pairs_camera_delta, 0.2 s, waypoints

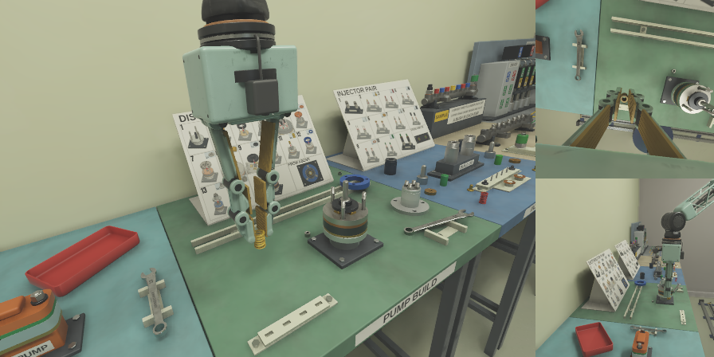R -19 67 399, 7 92 38, 86 -24 45, 17. Base. Camera 344, -9 -92 -37

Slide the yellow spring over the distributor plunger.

position x=+87 y=-70 z=+40 rotation rx=+0.0 ry=+0.6 rz=-1.6 grip=-3 | base forward=+0 left=+0 turn_left=+0.0
